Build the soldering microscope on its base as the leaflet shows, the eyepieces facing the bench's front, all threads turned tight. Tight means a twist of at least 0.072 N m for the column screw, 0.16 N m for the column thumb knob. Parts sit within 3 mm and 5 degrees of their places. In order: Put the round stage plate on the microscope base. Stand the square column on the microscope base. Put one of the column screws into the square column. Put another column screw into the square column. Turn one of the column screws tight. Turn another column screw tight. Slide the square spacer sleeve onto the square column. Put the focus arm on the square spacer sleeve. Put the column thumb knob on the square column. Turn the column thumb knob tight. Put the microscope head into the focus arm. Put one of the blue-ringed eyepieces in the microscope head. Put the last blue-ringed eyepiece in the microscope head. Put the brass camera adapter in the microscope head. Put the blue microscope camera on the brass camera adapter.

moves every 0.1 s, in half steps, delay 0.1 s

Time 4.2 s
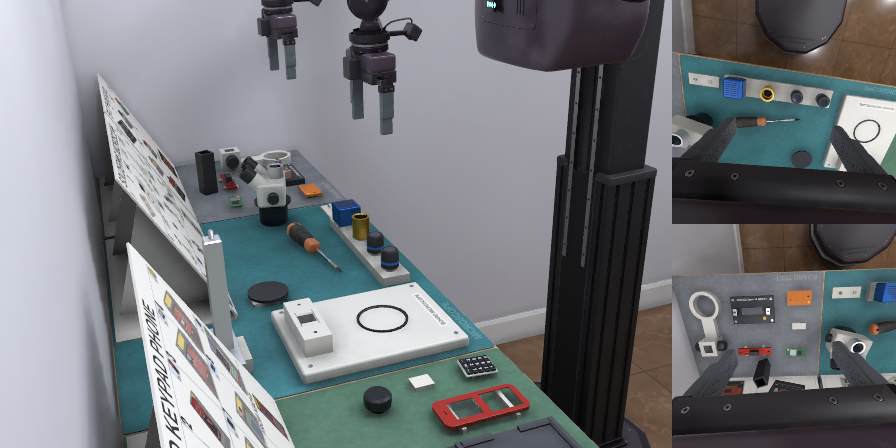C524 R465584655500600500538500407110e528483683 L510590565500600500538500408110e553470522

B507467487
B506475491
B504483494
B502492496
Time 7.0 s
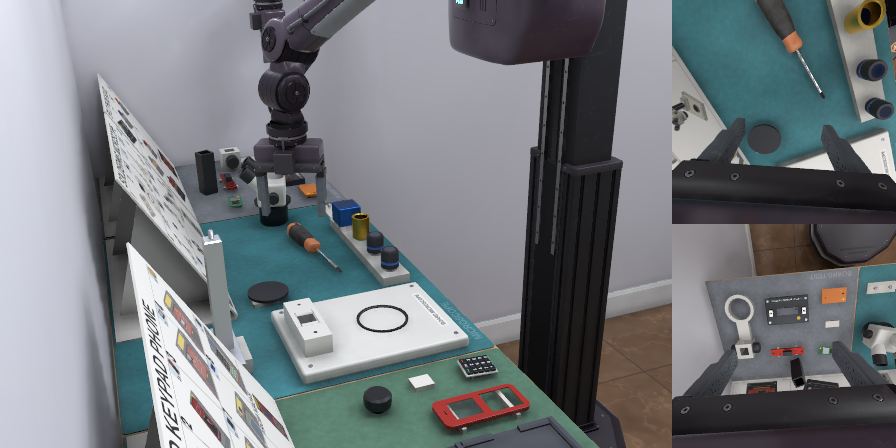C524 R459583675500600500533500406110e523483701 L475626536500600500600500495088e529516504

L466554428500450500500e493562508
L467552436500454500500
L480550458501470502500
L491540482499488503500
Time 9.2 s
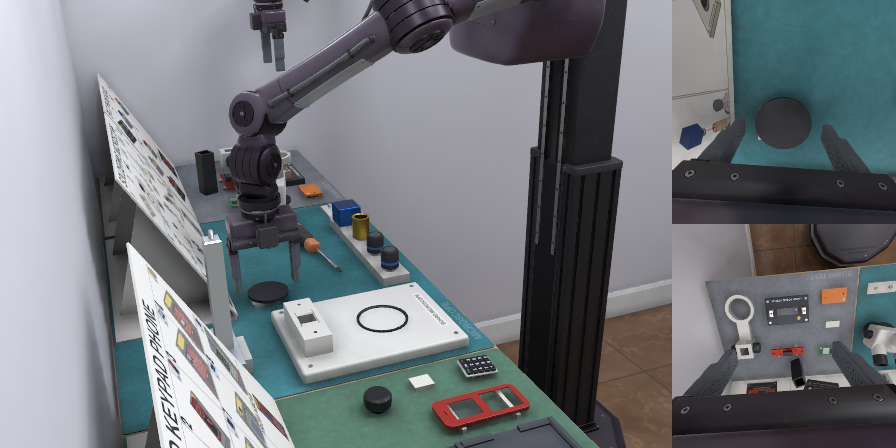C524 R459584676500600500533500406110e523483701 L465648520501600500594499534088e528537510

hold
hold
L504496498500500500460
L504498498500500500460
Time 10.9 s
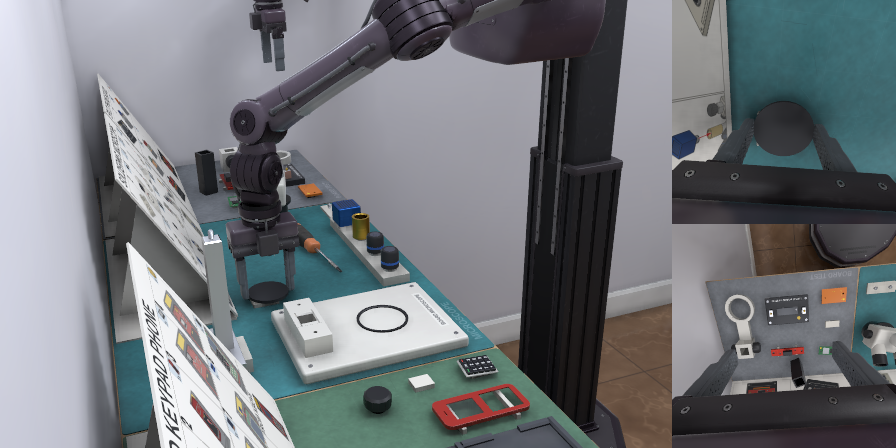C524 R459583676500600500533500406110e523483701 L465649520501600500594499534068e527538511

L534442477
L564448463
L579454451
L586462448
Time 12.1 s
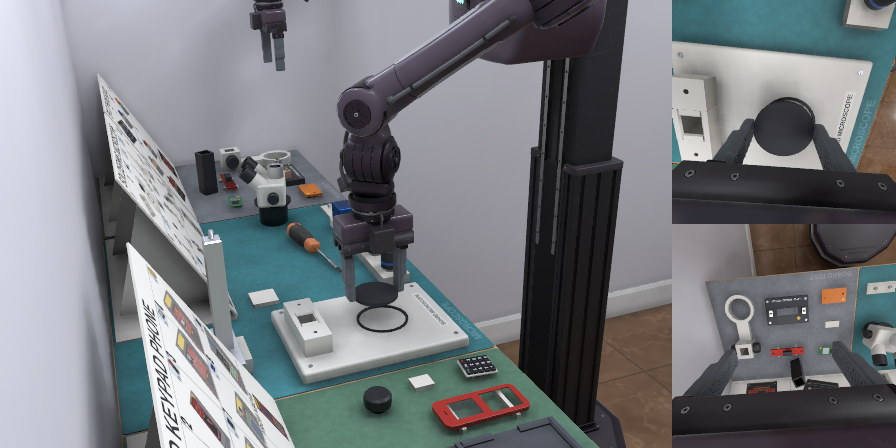C524 R459583675500600500533500406110e523483701 L512639492500600501594499534068e566523471

L508524494e504524500
Le496506502
hold
hold
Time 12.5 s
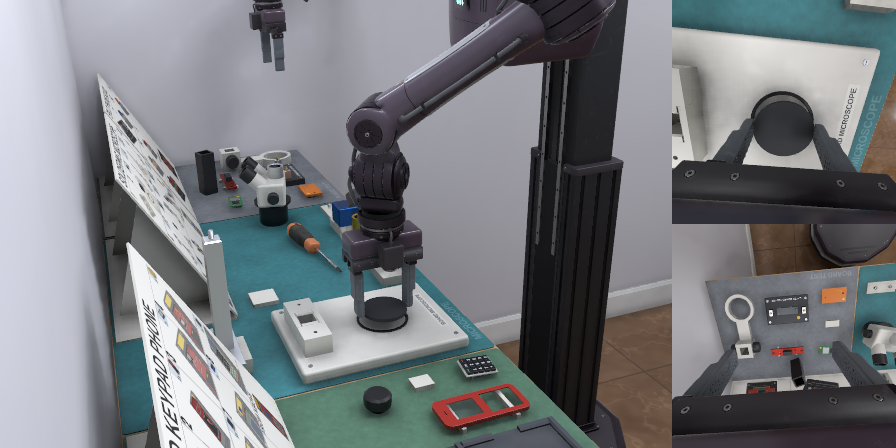C524 R458584675500600500533500406110e523483701 L513643491500600501594500534068e568528470

hold
hold
hold
hold
hold
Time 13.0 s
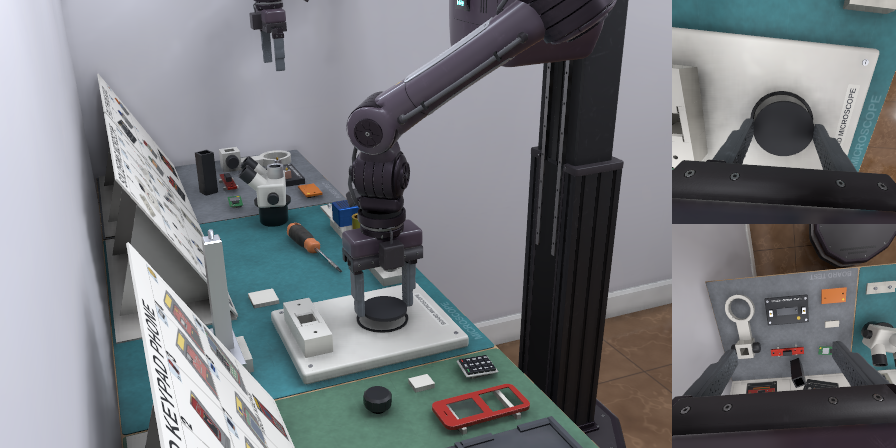C524 R459583675500600500533500406110e523483701 L513643491500600501594500534068e568527470

L500500500
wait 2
L503498501
hold
L500502500501500502500
L500506500504500503500
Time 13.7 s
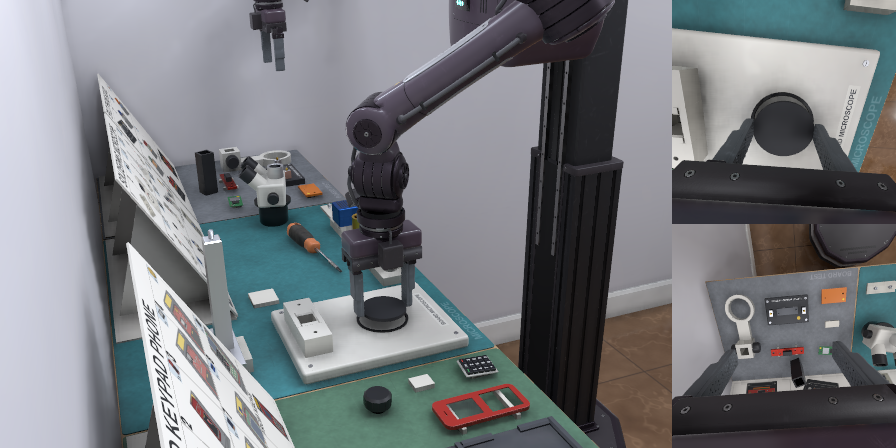C524 R459583675500600500533500406110e523483701 L513643491500600501594500534068e568528471

L500510500
L500510500
L503510501
L503510501
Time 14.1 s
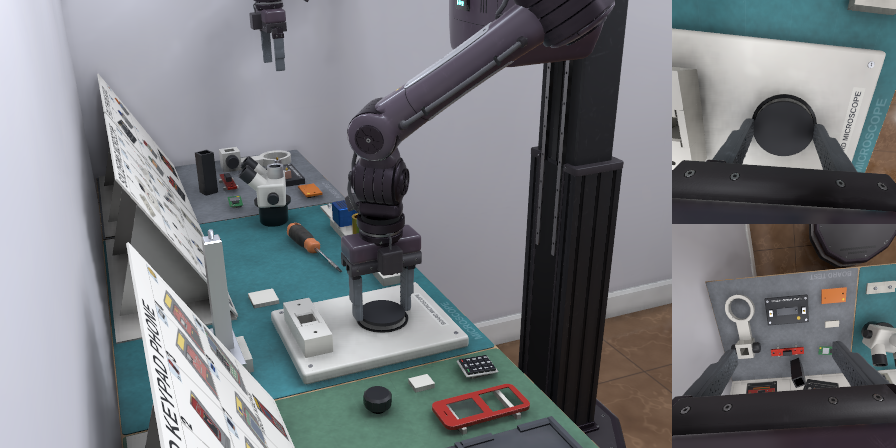C524 R459583675500600500533500406110e523483701 L512645491499600502594500534068e568529471

L502506499
L502502499
hold
hold
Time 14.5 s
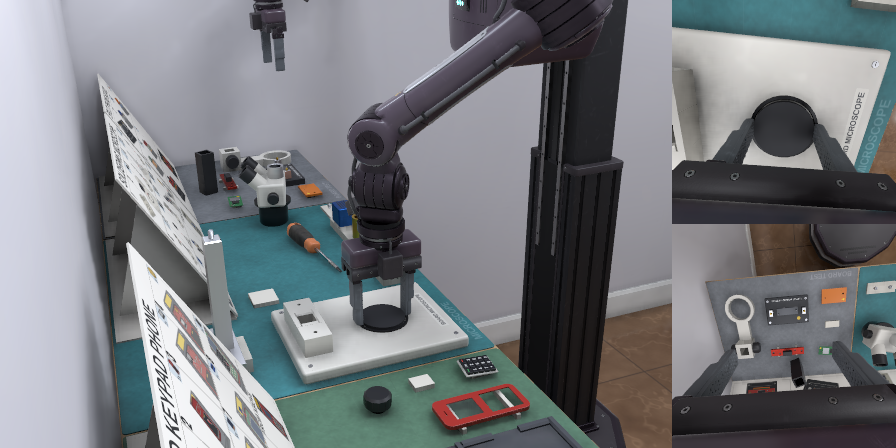C524 R459583675500600500533500406110e523483701 L513647491499600502594500534068e568529471

L503500501501500502514
hold
hold
L503500501500500500500
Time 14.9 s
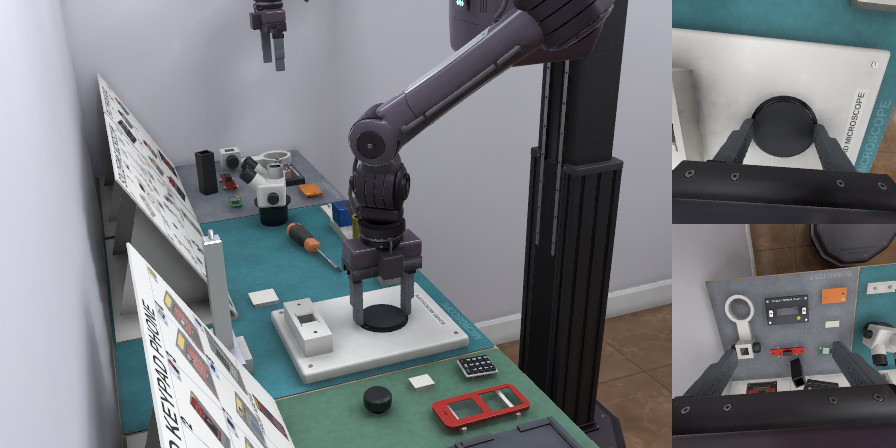C524 R459583675500600500533500406110e523483701 L513647491499600502594500534068e568529471

hold
hold
hold
hold
L501472497
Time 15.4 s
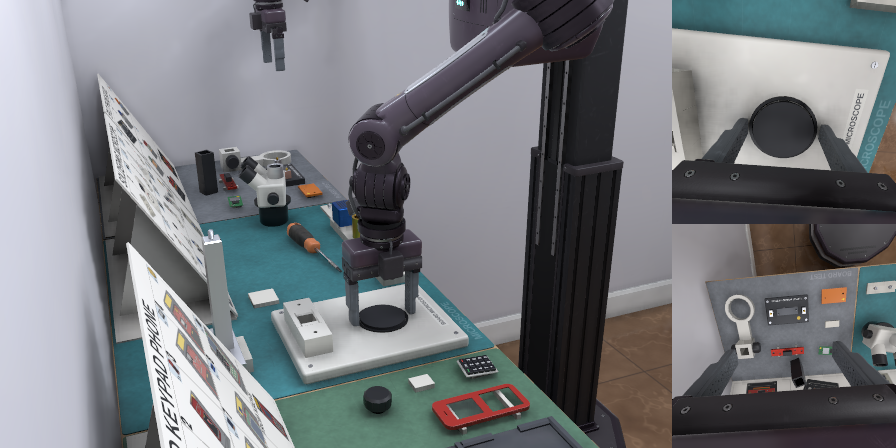C524 R459583675500600500533500406110e523483701 L513647492499600502594500534082e568529471

L498446496501496502468
L479430492503480505500
L458426487504462509500
L440428480507446514500
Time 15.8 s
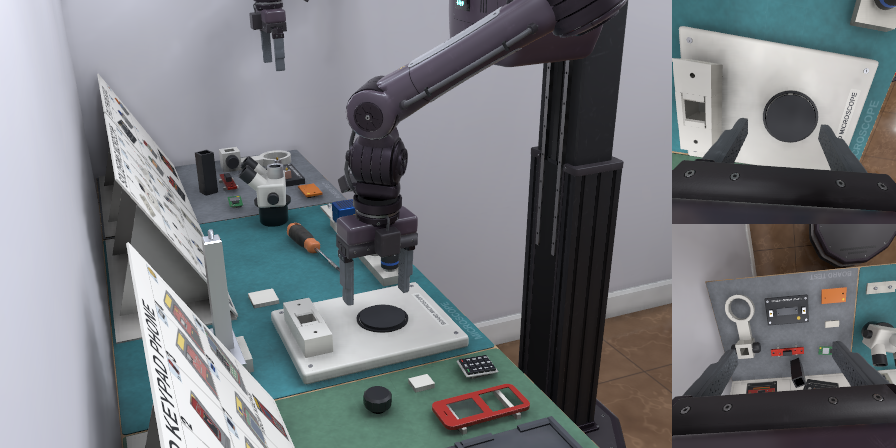C524 R459583675500600500533500406110e523483701 L509635490495600503590503544081e572526469

L428432474509436518500
L424434474509434518500
L424434474509434518500
L424434474509432518500
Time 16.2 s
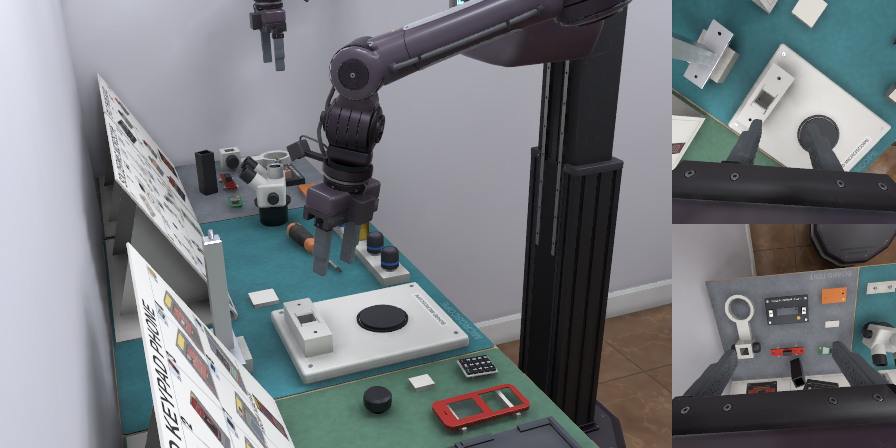C524 R459583675500600500533500406110e523483701 L490618484479598503553509585050e573523469

L425434474509432518500
L425434474509434518500
L426434471507434519500e464486513
L426434471507434519500
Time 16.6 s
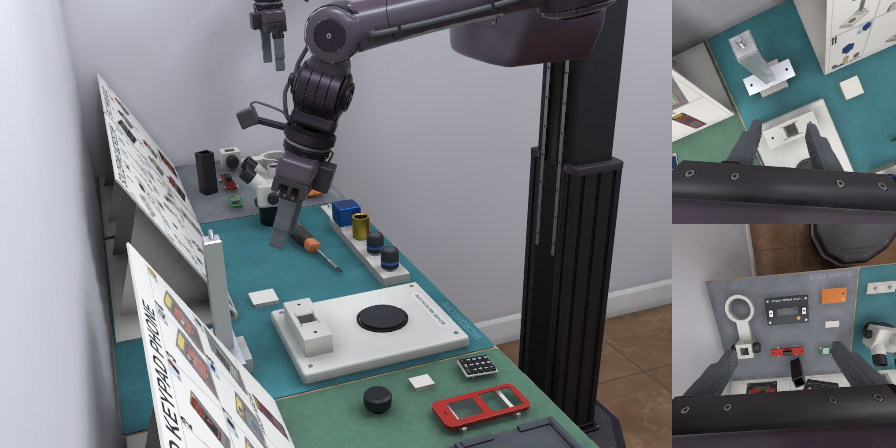C524 R459583675500600500533500406110e523483701 L475605479467594496509507599050e570522470

L429440472509436518500
L446474479506456513500
L464506486501478506500
L485512492499490503500
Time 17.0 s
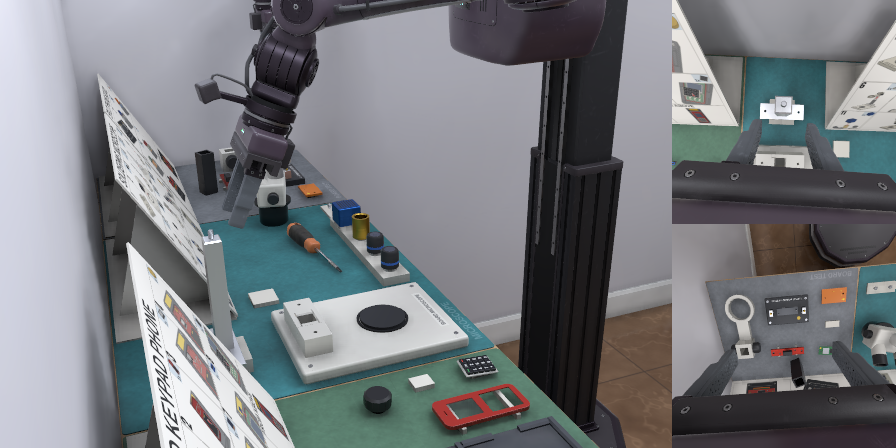C524 R459584676500600500533500406110e523483701 L461597473461591487469501595050e562520473

hold
L504498500501500502500
hold
hold
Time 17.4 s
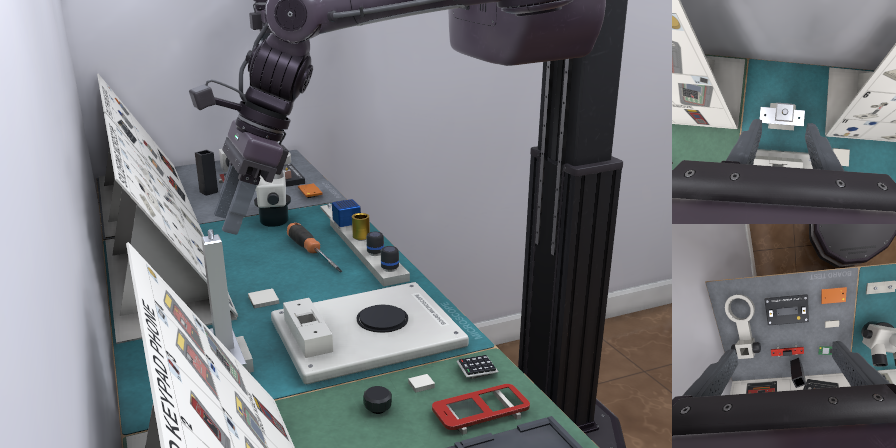C524 R459583675500600500533500406110e523483701 L460598473460591486466500594050e560521474

hold
L494514496
L484528494
L480540494
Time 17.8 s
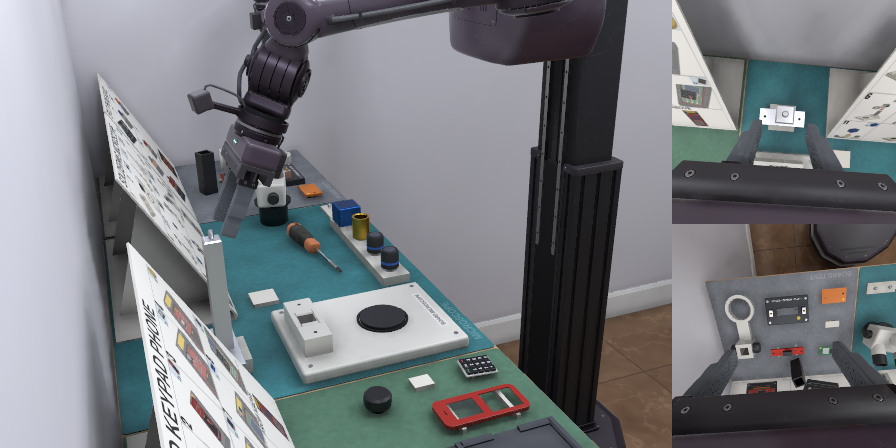C524 R459583675500600500533500406110e523483701 L459600472460591486467500594050e560521474

L480546492500500500500
L483544493
L488534494
L496518495
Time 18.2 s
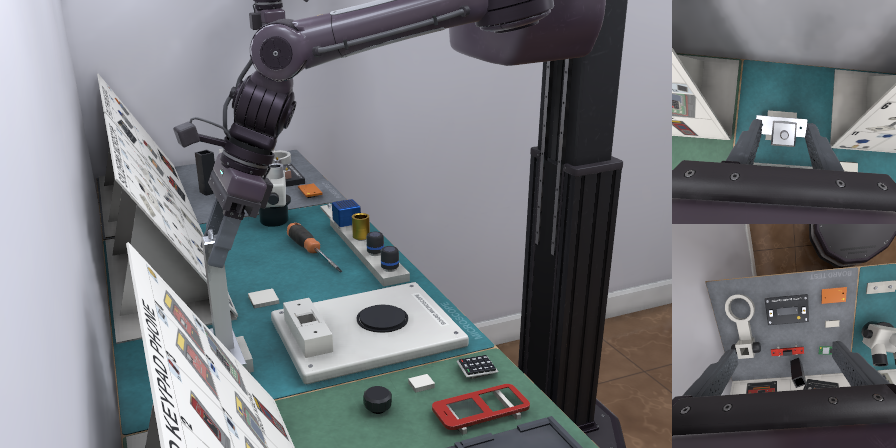C524 R458583675500600500533500406110e523483701 L454610471461591486467500594050e554526478

hold
hold
L503498501500500500460
L503498501500500500460
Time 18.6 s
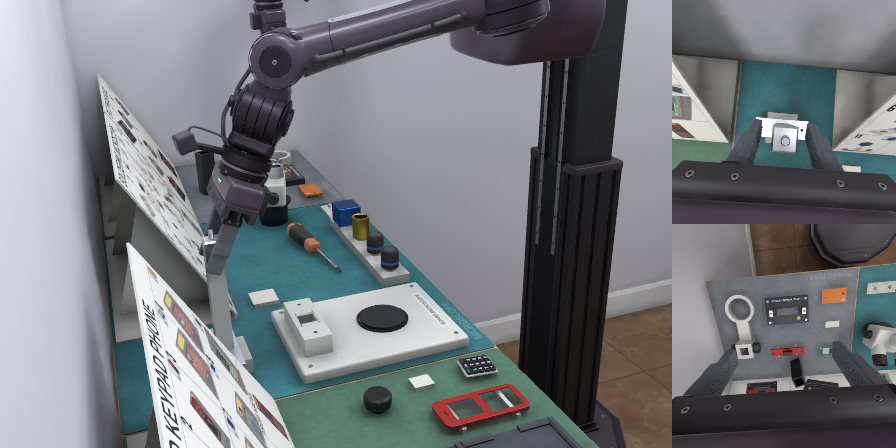C524 R459583675500600500533500406110e523483701 L453611470461591486467500594050e553527478

L502498499500500500460
hold
L503498501500500500460
hold
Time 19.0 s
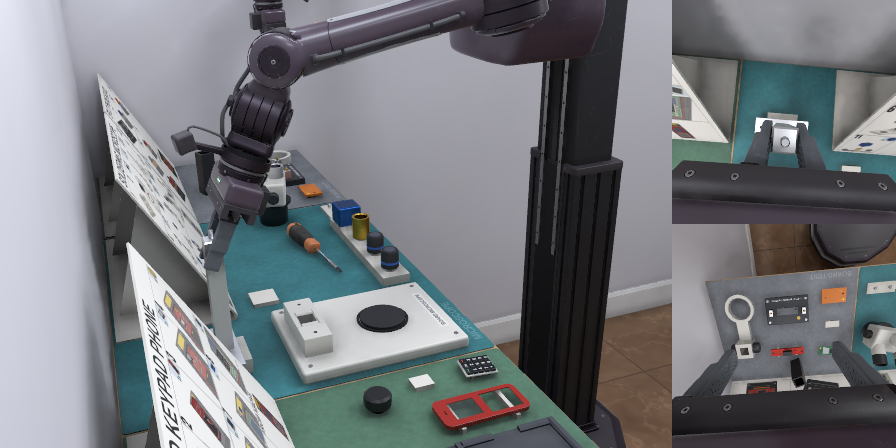C524 R459583675500600500533500406110e523483701 L453611470461591486467500594024e552527479

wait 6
L504498500
L506498499
hold
L504498500
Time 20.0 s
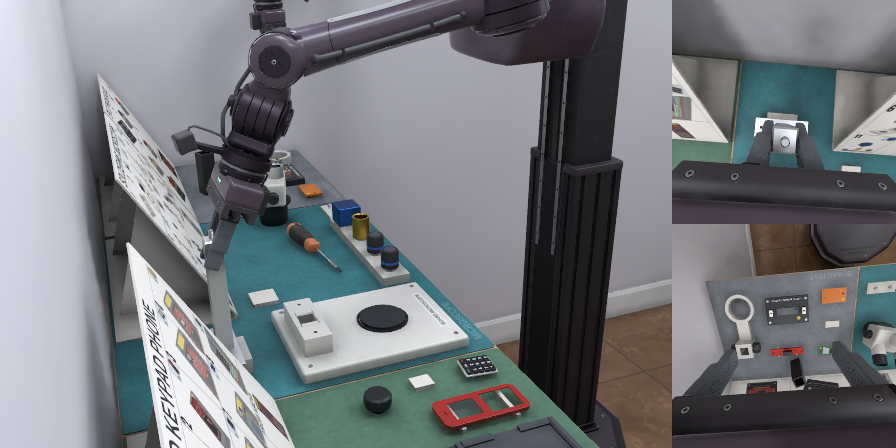C524 R459583675500600500533500406110e523483701 L453611470460591486467500594024e553527478

hold
L504494500
L504472500
L507444501
L521424508
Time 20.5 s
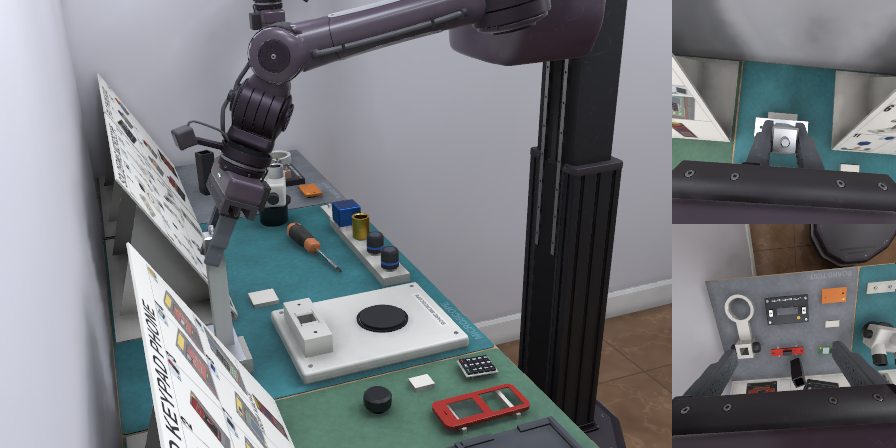C524 R458583675501600500533500406110e523483701 L453606470461591486467500594024e554524478

L543424515
L569442525
L594464530e575482467
L605478534
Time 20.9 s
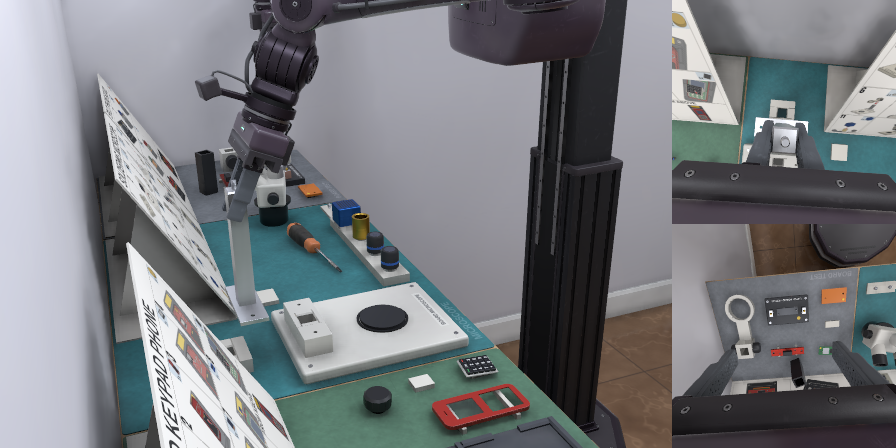C524 R459583676500600500533500406110e523483702 L465594475461591485467501594024e562520473

L598484533
L567504524
L536524514
L514520507
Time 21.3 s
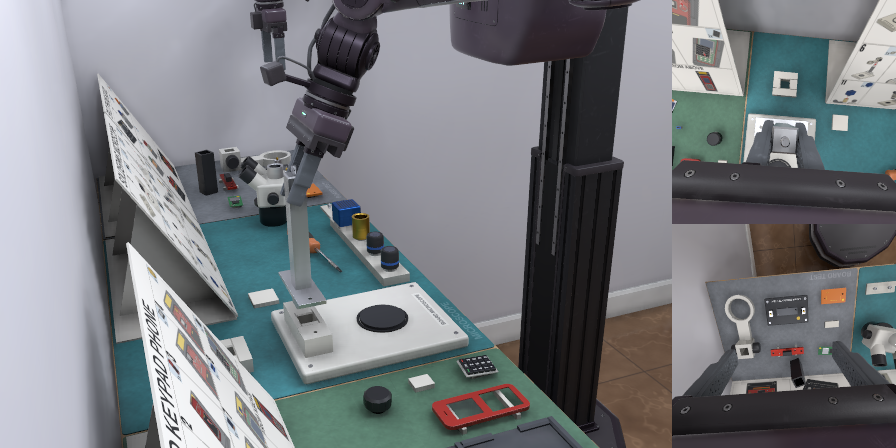C524 R459583675500600500533500406110e523483701 L482594480460591486467500594024e579519467

hold
L503496501
hold
hold
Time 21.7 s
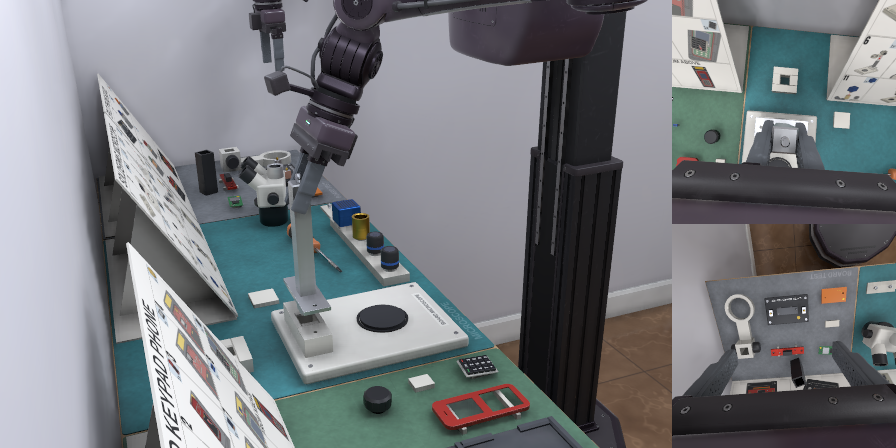C524 R458583675500600500533500406110e523483701 L483596481461591486467500594024e580520467

hold
L500504500501500502500
L498512501
L502522499
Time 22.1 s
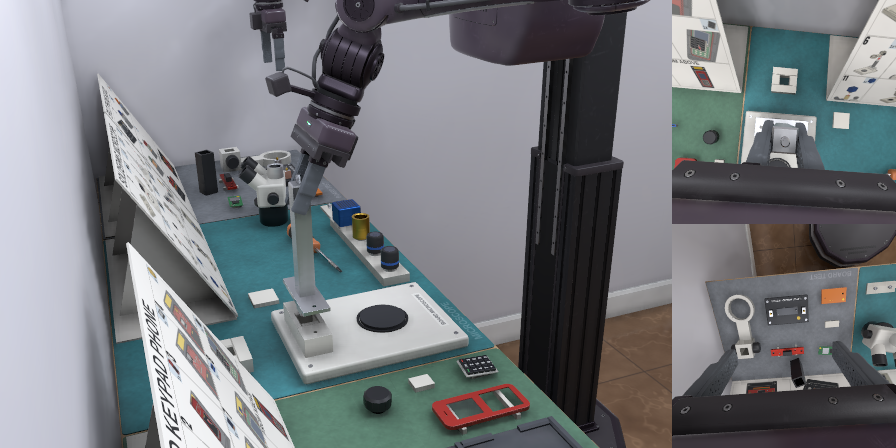C524 R459583675500600500533500406110e523483701 L483597481460591486466500594024e580520467

L502528499
L503532501
L503532501
L503516501
